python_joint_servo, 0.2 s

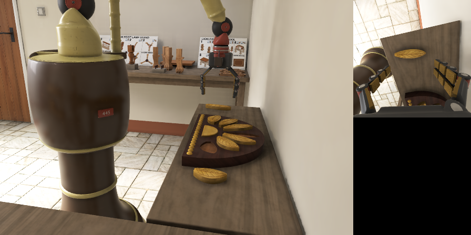R joints -56 27 34 90 -2 28 121, 346 465 832, 2 0 -100, 89 45 2, 124. Torso joints 251. Camera 1071 -457 1103, -70 65 -31, 68 74 2
arm.servo_j([-0.982, 0.467, 0.601, 1.565, -0.035, 0.494, 2.118])
arm.gripper.move(0.124)
torso.move(0.251)

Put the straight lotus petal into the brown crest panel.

arm.servo_j([-1.021, 0.509, 0.607, 1.536, -0.016, 0.478, 2.119])
